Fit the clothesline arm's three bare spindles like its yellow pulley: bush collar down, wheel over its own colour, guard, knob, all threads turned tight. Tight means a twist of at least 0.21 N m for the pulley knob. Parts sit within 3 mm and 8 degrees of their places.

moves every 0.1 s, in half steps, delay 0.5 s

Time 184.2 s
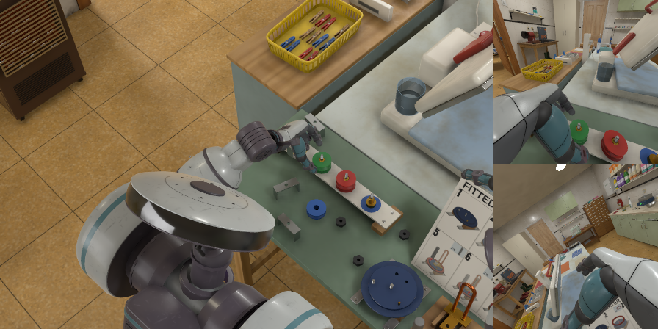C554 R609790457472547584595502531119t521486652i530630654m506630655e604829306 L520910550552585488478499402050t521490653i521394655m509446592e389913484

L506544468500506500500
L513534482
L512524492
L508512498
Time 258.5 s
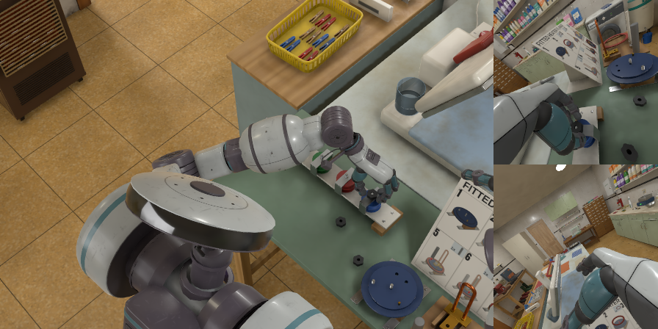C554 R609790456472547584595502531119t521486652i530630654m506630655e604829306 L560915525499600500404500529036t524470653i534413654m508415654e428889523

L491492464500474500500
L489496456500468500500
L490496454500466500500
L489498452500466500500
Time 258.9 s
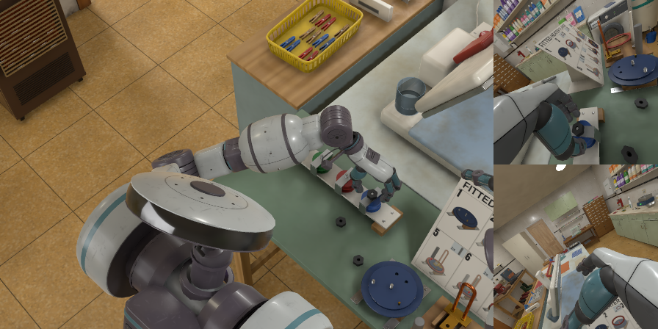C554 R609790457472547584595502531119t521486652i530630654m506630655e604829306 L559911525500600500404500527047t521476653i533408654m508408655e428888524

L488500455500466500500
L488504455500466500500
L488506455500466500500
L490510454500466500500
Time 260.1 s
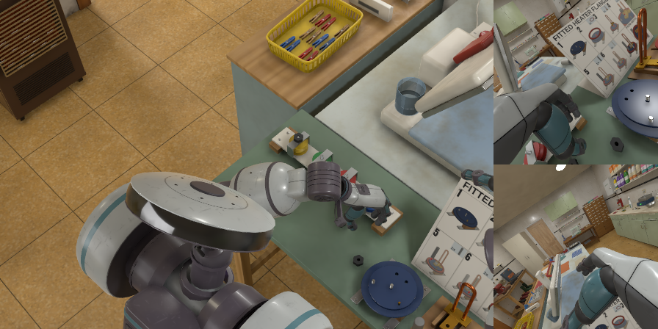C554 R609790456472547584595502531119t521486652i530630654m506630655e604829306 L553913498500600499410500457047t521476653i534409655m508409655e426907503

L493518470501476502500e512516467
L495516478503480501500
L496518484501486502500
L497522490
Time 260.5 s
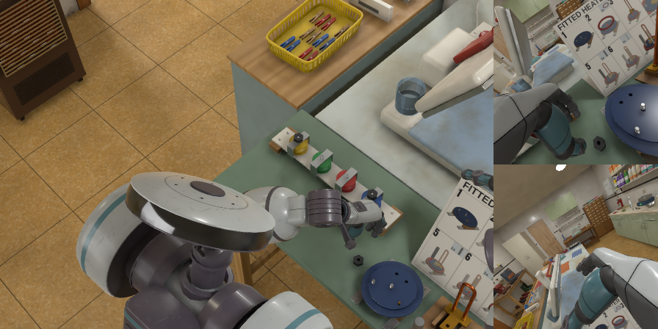C554 R609790456472547584595502531119t521486652i530630654m506630655e604829306 L550918489500600499423500436047t522476653i534409655m508409655e428914492

L500516496500498500500
L500510500
hold
hold
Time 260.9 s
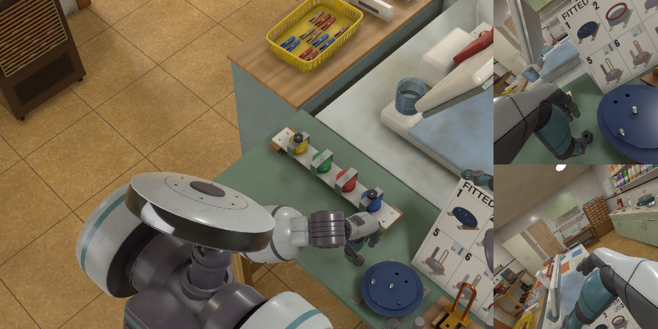C554 R609790456472547584595502531119t521486652i530630654m506630655e604829306 L549922483500600500435500424047t522476653i534409655m508409655e430917485

hold
hold
hold
hold
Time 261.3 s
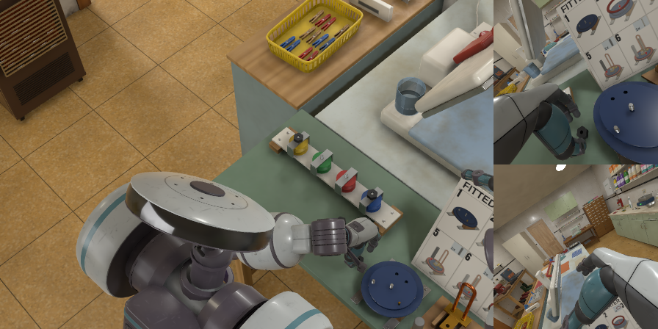C554 R609790457472547584595502531119t521486652i530630654m506630655e604829306 L549925483500600500437500423047t522476653i534409655m508409655e429918484

hold
hold
L502500499
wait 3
L500512500t500497500i500504500m501504500
L500524500t500496500i500505500m501505500
L498530501t500496500i500505500m500505500
L501528502t500496500i500505500m500506500
L500522500t500497500i500505500m500506500
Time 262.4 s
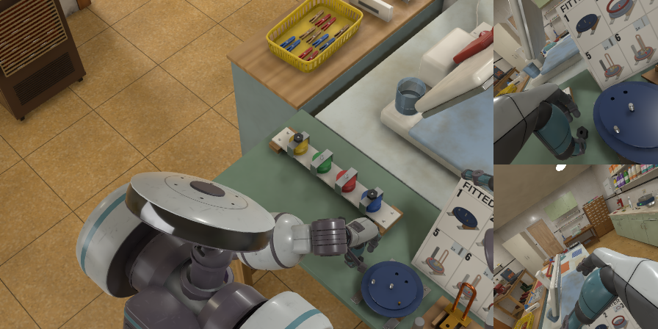C554 R609790456472547584595502531119t521486652i530630654m506630655e604829306 L549925482500600500437500423047t522476653i534409655m508409655e429918484

L500516500t500497500i500505500m500506500
L500510500t500496500i500505500m500506500
Li500505500m500506500
Lt500496500i500505500m500506500
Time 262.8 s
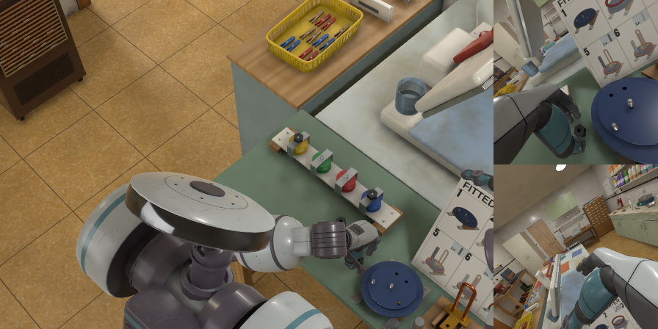C554 R609790457472547584595502531119t521486652i530630654m506630655e604829306 L549930483500600500437500423037t522471653i534415655m509414655e427918483

Lt499501500i500506500m500501500
Li500506500
Li500503500
Lt501491499i499502499m500505499
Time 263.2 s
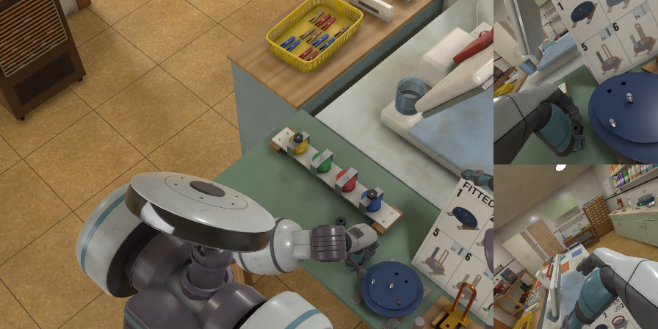C554 R609790456472547584595502531119t521486652i530630654m506630655e604829306 L549933483500600500437500423027t522468653i534420655m509421655e426919482

Lt502485497i499503498m499507497
Lt502490498i499502499m500505498
Lt501490498i500504499m500505498
Lt501489498m500506498
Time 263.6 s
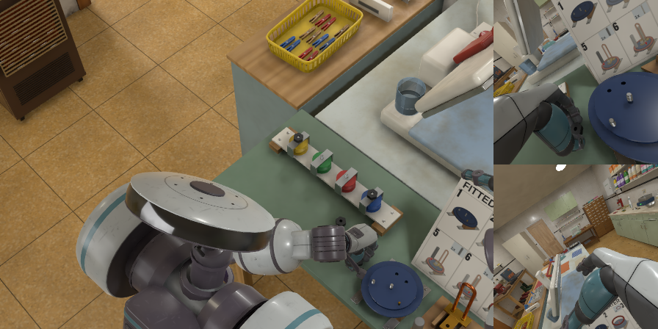C554 R609790456472547584595502531119t521486652i530630654m506630655e604829306 L549933483500600500437500423025t521469653i534426655m509423655e426919482

Li499506498
L500496500t501488497m499507497
L499482503t501487497
L500466509501502502500e512492519
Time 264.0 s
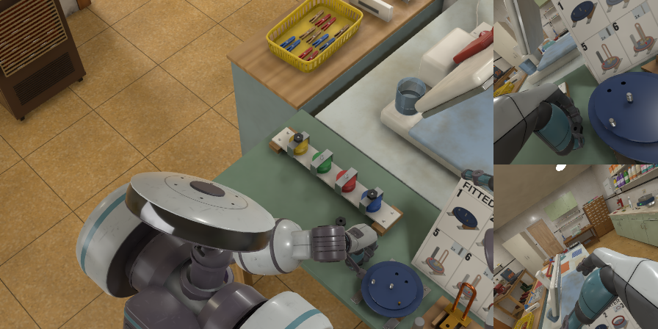C554 R609790457472547584595502531119t521486652i530630654m506630655e604829306 L549933483500600500437500423022t522466653i533425655m509424655e426919482

L498458526501508502500i499506498e508484537
L497456547500514500500t501486497e494476550
L494456568500520500500t501485496m500507497
L493454582500526500500t501484496i499507498m500508497
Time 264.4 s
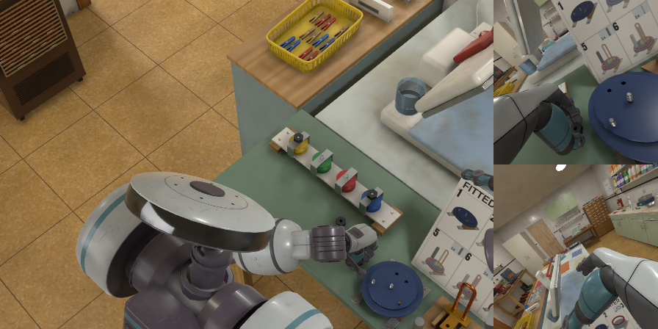C554 R609790457472547584595502531119t521486652i530630654m506630655e604829306 L549932483500600500437500423021t522466653i534426655m509425655e426919483

L491456588498528501500
L492456590499528498500t501484496
L494460593499526498500
L492468594500526500500
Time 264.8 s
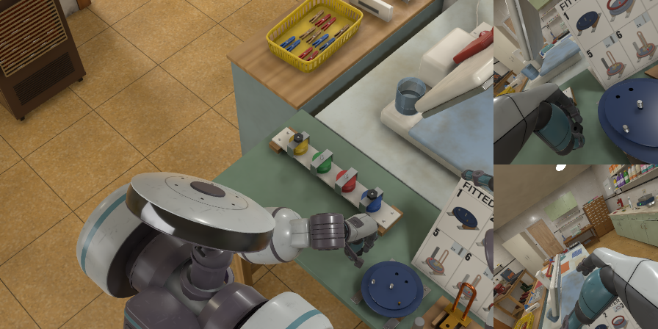C554 R609790456472547584595502531119t521486652i530630654m506630655e604829306 L548923490499600501431500427021t522466653i534426655m509425654e426914493

L491474597500526500500
L491482592499526498500
L491486583499522498500
L493490573499520498500
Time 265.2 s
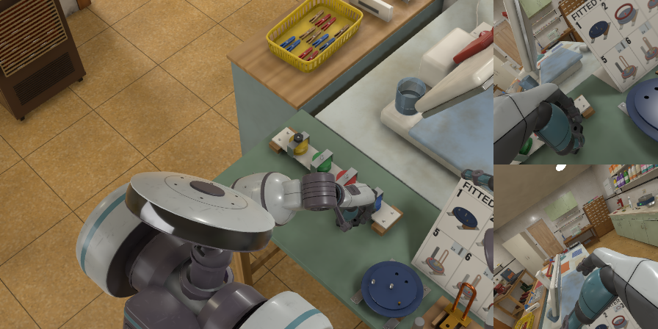C554 R609790457472547584595502531119t521486652i530630654m506630655e604829306 L546913511499600501417500445021t522466653i534426655m509425655e420904507

L495494561500516500500
L496496549500512500500
L498504530500508500500
L498512514
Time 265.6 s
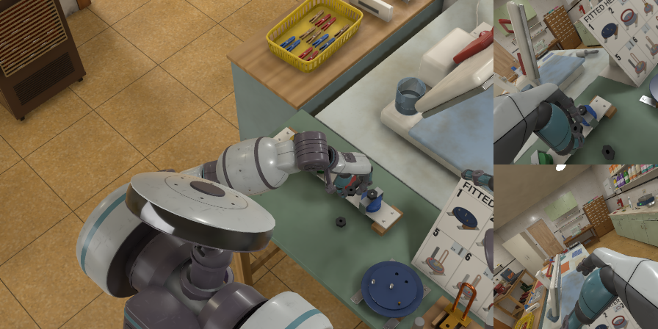C554 R609790457472547584595502531119t521486652i530630654m506630655e604829306 L545908528500600501408500460021t522466653i534426655m509425655e414895517

L500512504
hold
hold
hold
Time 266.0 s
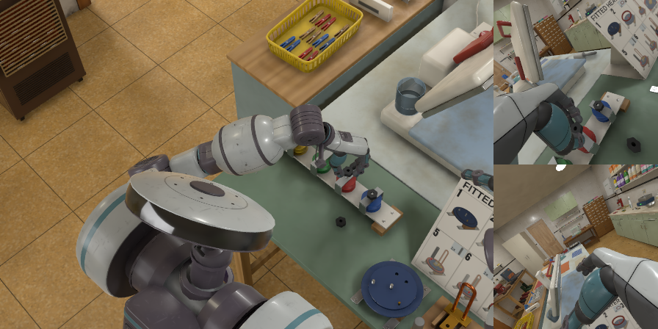C554 R609790457472547584595502530119t521486652i530630654m506630655e604829306 L544907541500600500404500471021t522466653i534426655m509425655e412890522

hold
hold
hold
hold
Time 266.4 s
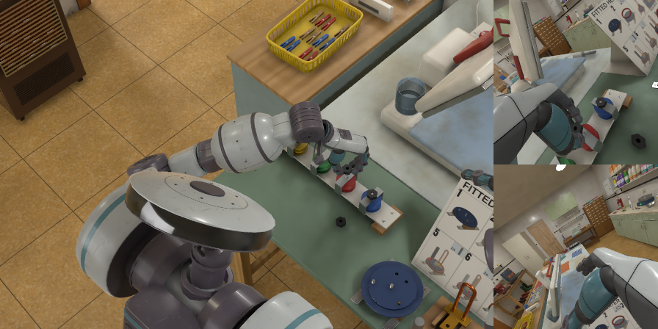C554 R609790456472547584595502531119t521486652i530630654m506630655e604829306 L544909542500600500404500471021t522466653i534426655m509425655e412891521

L499502498502502499500
L497506499
L498510501
L500510500
L500512500
L500512500
L500512500
L500510500
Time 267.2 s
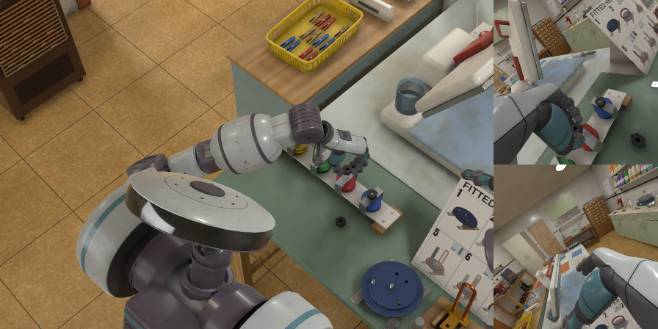C554 R609790456472547584595502531119t521486652i530630654m506630655e604829306 L543910542500600501404500472021t522466653i534426655m509425655e411891521

L500512500
L500510500
L500506500
hold
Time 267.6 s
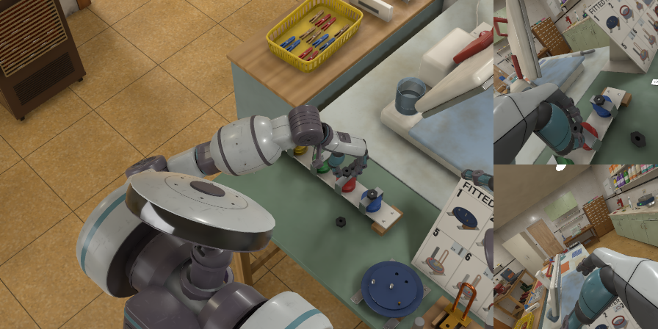C554 R609790457472547584595502531119t521486652i530630654m506630655e604829306 L543912542500600501404500472021t522466653i534426655m509425655e411892520

hold
L500502500500502500500t501489497i499505498m499506497
L500502500500506500500t500497499i500502499m500502499
L500502500498508501500t500501500i500499500m500499500
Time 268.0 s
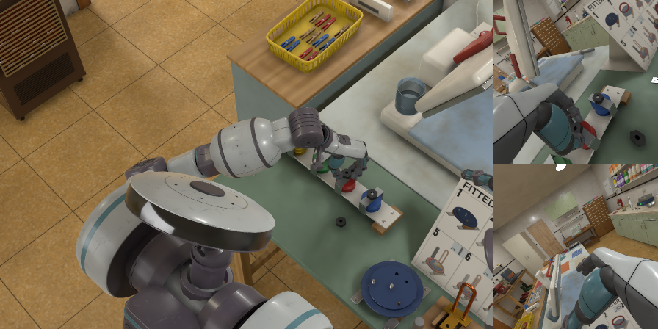C554 R609790456472547584595502531119t521486652i530630654m506630655e604829306 L543914542500600501404501472020t522466653i534426655m509425655e410892520

L500500500498508501500
L500500500500506500500t500501500i500499500m500499500
L497500504500504500500i500499500m500499500
L484500517500494500500t500503500i500496500m500496500
L471500526498486501500t500505500i499491500m500491500
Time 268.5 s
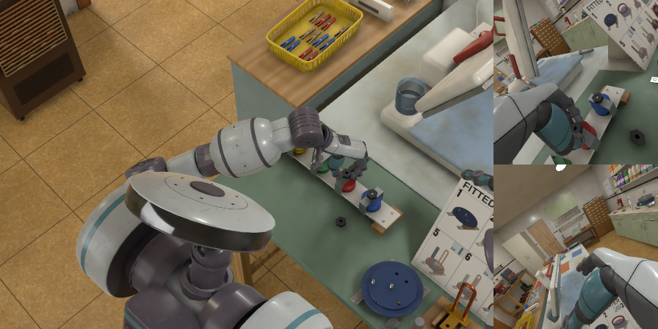C554 R609790456472547584595502531119t521486652i530630654m506630655e604829306 L544914542500600501403501475022t522467653i534425654m509424655e410892520

L472500503498488501500t500503500i499492499m500493500
L484500472500494500500t500501500i498498498
L506502454t500498500i498504498
L524500454t500497500i499508498
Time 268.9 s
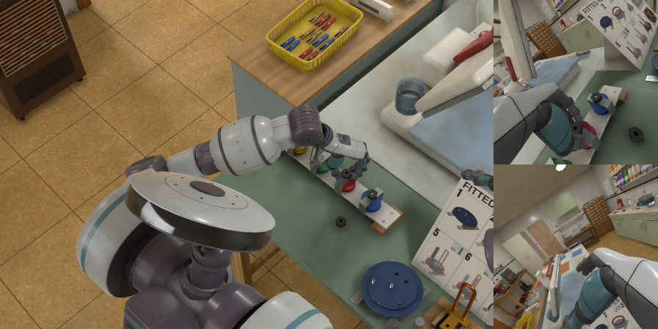C554 R609790456472547584595502530119t521486652i530630654m506630655e604829306 L543914542500600501402500478025t522468653i534422655m509422655e409891521

L536500470i499507499m501506498
L539498498i501503501m500508498
L528498528m500503499
L512502545
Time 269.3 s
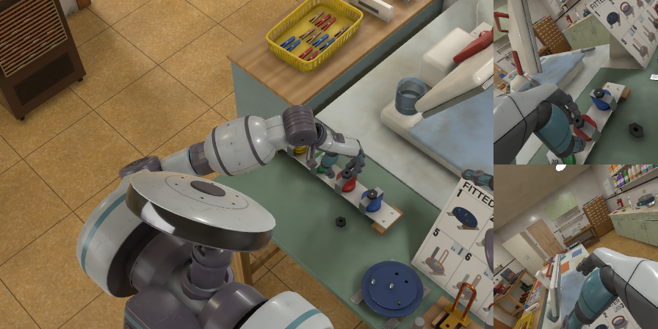C554 R609790457472547584595502531119t521486652i530630654m506630655e604829306 L539914541500600500404500471042t522471653i534407655m509411656e407892519

L491502552m500499500
L472502550t492495499
L462502531t490490499
L462502500t494492499
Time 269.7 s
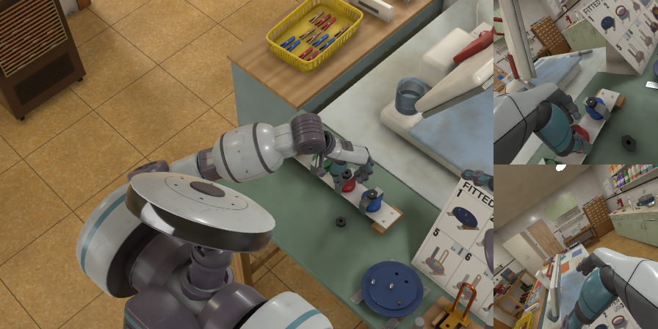C554 R609790456472547584595502530119t521486652i530630654m506630655e604829306 L547914538500600500404500471033t522469653i533415654m509416654e414893519

L471502470t500498500
L487498453t501501500
L507500444t502502500
L525500453i499510498
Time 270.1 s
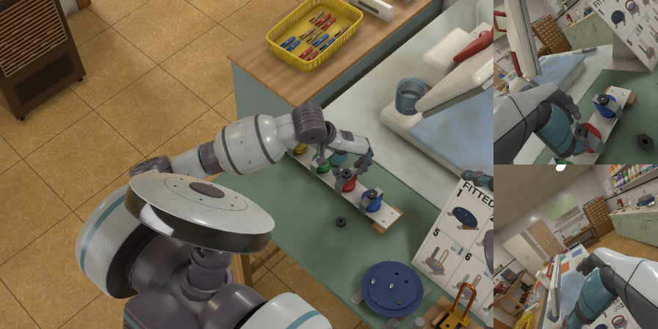C554 R609790456472547584595502531119t521486652i530630654m506630655e604828306 L543914547500600500404500471036t522471654i534416655m509415654e410891521

L537502472i499508498m501507499
L540502500i500501500m500508499
L528498528m500503500
L512500545i500498501m500499500
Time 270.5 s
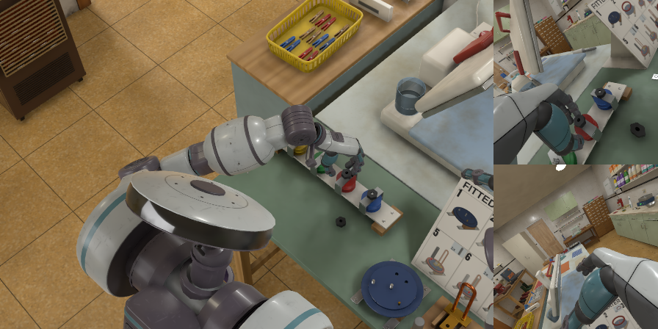C554 R610790457472547584595502531119t521486652i530630654m506630655e604829306 L539914541500600501404501471038t520468653i535408656m508412655e407892519

L489500553t499499500
L472502550t493494499m500499500
L463502528t492488498e457486509
L461504498
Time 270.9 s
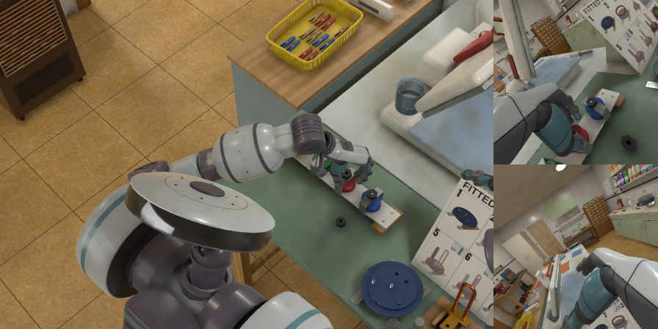C554 R609790456472547584595502530119t521486652i530630654m506630655e604829306 L547914538500600500404500471032t521469653i534417654m509416654e414893519

L471500470t500498500
L487498453t501501501
L510500445
L525500453t501501500i500511498
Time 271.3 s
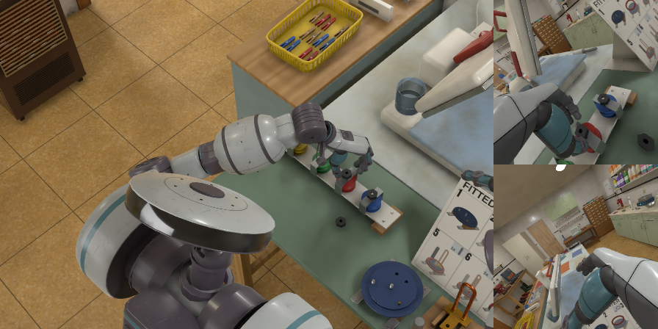C554 R609790456472547584595502531119t521486652i530630654m506630655e604829306 L544914547500600500404500471036t522471654i534416655m509415654e410891521

L537502472i499508498
L538500499i500501500m501507498
L528498528m500503499
L512502545m500501500
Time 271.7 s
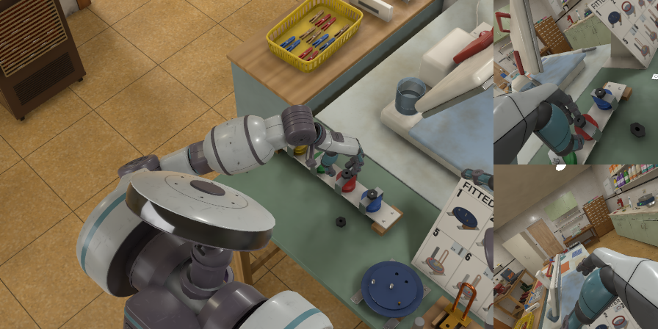C554 R610790457472547584595502531119t521486652i530630654m506630655e604829306 L539914541501600501404501470038t521468653i534408656m508412655e406892519

L491502552i500499500m500499500
L475502551t492494499
L482502534t491489499
L493502513t496492499
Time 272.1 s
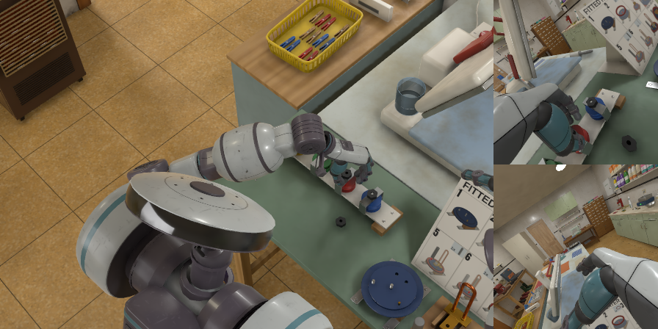C554 R609790456472547584595502530119t521486652i530630654m506630655e604829306 L547914538500600500404500471032t521468653i534417654m509416654e414893519

Lt500499500
hold
Lt502502500
hold
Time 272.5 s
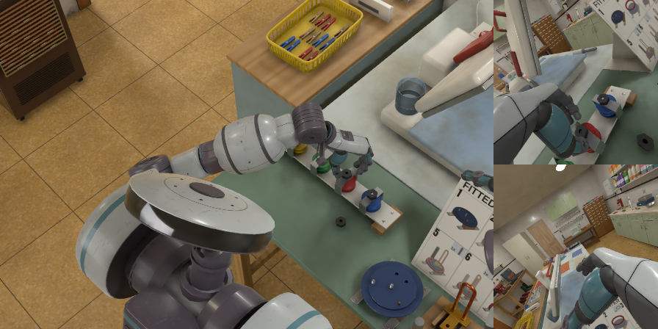C554 R609790456472547584595502531119t521486652i530630654m506630655e604829306 L544914547500600500404500471035t522471653i534416655m509416654e411890521

hold
L500502500
hold
hold
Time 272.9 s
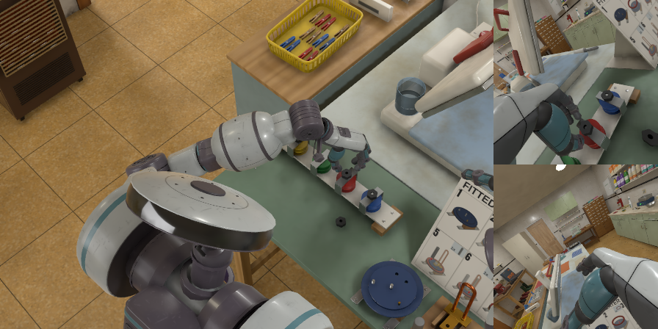C554 R610790456472547584595502531119t521486652i530630654m506630655e604829306 L544914548500600500404500471032t520468653i534415655m509415654e411890521

hold
hold
L481500494500498500500
L466500486
